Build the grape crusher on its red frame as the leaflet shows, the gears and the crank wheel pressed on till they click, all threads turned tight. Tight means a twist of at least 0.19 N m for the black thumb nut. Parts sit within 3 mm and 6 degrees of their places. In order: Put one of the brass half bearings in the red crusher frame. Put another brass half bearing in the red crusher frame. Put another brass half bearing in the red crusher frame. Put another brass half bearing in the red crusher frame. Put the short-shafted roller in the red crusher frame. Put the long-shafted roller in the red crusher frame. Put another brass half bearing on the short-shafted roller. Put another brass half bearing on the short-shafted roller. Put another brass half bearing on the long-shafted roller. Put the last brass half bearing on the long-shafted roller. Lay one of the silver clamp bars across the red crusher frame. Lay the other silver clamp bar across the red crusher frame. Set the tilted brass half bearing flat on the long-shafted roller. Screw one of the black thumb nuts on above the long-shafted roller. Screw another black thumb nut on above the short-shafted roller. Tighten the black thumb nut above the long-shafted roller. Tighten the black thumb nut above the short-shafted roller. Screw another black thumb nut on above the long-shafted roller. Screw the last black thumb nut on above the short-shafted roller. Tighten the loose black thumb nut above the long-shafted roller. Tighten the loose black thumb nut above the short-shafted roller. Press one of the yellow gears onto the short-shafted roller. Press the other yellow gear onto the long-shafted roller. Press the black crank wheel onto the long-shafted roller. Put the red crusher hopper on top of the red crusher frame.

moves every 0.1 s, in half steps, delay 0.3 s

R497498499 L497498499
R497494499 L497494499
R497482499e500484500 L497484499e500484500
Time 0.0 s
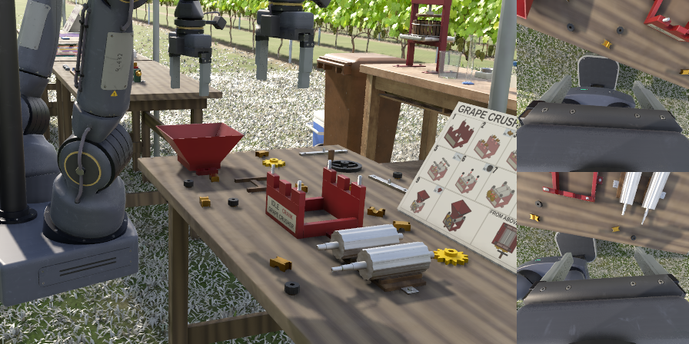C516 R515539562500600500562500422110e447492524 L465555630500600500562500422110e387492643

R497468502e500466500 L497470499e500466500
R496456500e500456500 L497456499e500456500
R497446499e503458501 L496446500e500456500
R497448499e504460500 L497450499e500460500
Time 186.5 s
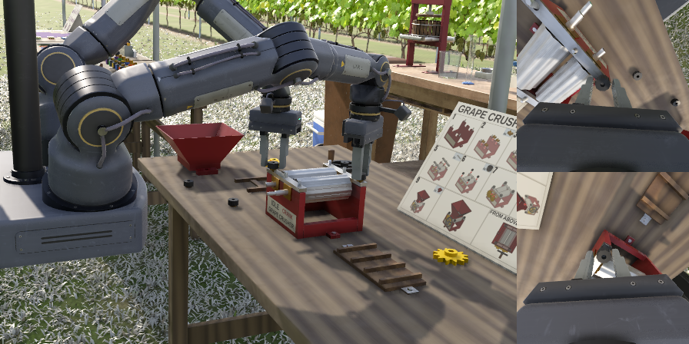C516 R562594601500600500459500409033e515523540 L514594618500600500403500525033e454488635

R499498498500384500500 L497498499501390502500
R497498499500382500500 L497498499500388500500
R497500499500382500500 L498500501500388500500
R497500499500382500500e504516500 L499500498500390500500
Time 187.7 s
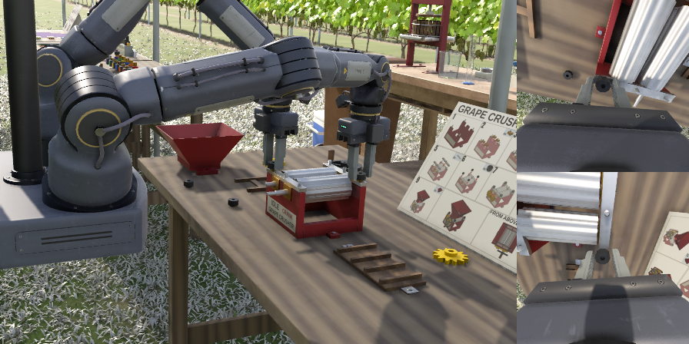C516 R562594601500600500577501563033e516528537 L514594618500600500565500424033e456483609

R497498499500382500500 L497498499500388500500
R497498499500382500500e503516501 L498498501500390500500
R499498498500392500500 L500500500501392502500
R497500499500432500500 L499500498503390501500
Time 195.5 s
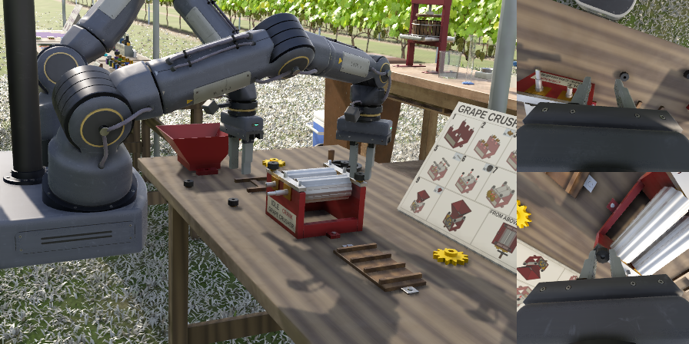C516 R562595601500600500408500539022e513520542 L495597616499600500444500583042e445484642

R497498499500474500500
R497498499500440500500
R499498498500410500500e505514492
R499498498500396500500
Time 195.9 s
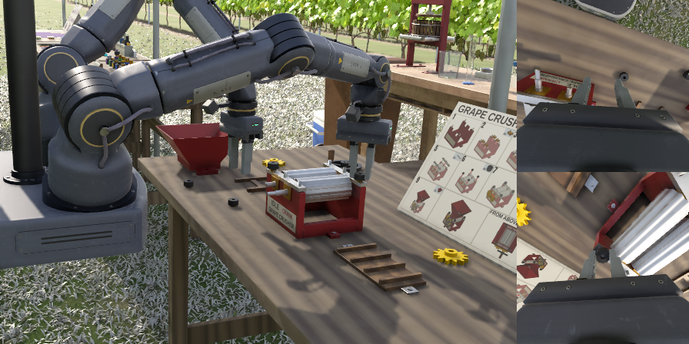C516 R562595601500600500406500534022e513520542 L495597616499600500444500583042e445484642

R498498497500392500500
R499498498500390500500
R499498498500390500500e507518496
R497500499500388500500
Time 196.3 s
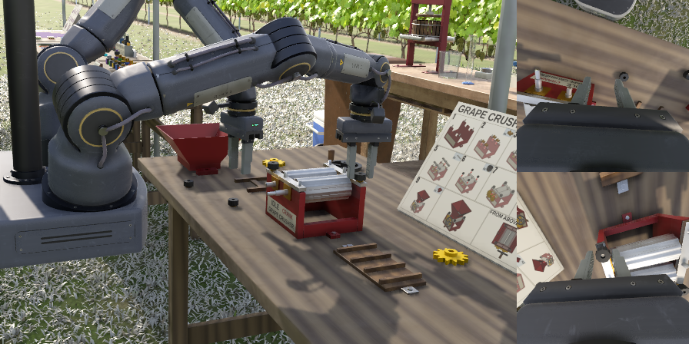C516 R562594601500600500405500468033e514521541 L495597616499600500444500583042e445484642

R496500498500390500500
R499498498500392500500
R499498498500392500500
R497498499500390500500
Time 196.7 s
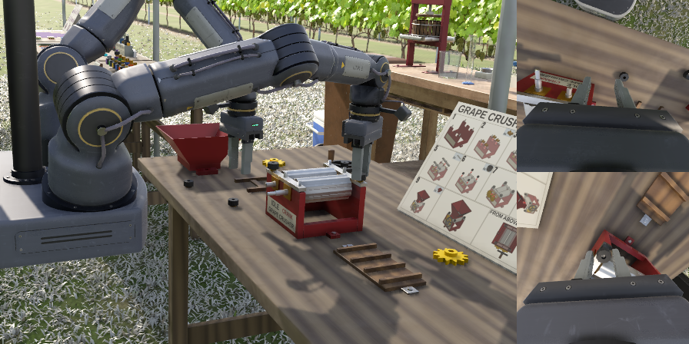C516 R562595601500600500460500408033e515523540 L495597616499600500444500583042e445484642

R497498499500388500500e504514500
R497498499500392500500
R498500497500392500500
R498498497500392500500
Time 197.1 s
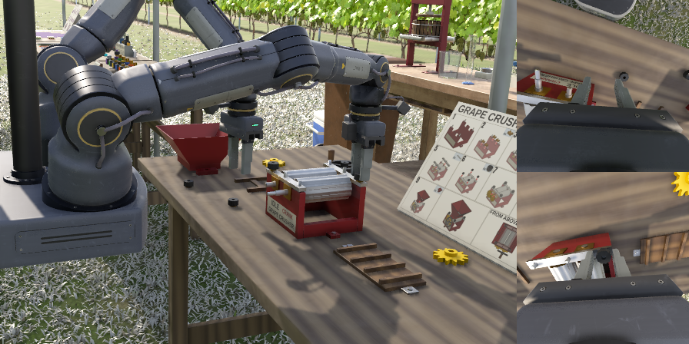C516 R562594601500600500540500408033e515524539 L495597616499600500444500583042e445484642

R497498499500392500500e504516500
R497498499500390500500
R499500498500390500500
R499498498500392500500
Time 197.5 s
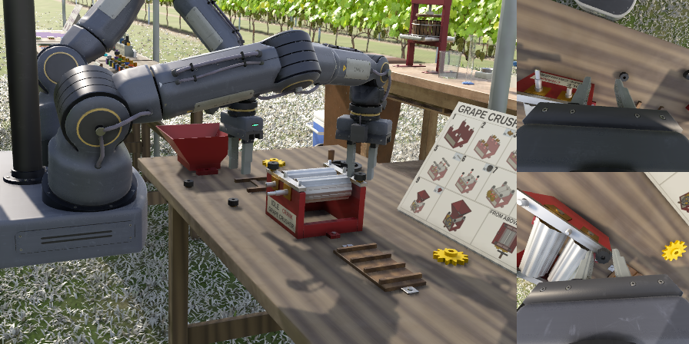C516 R562594601500600500594500467033e516525538 L495597616499600500444500583042e445484642

R497498499500392500500
R497498499500392500500e501512502
R499498498500400500500
R499498498500436500500
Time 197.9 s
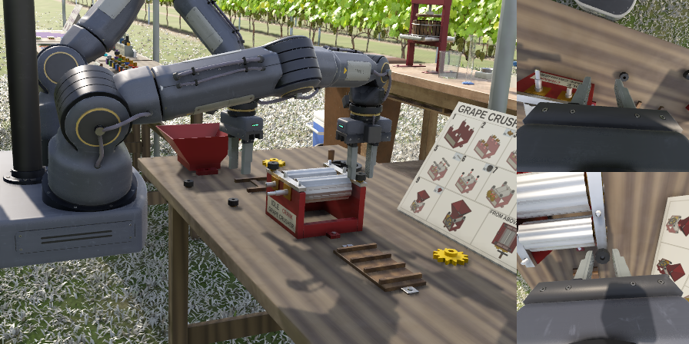C516 R562594601500600500588500548033e516527537 L495597616499600500444500583042e445484642

hold
hold
hold
R497500499500510500467
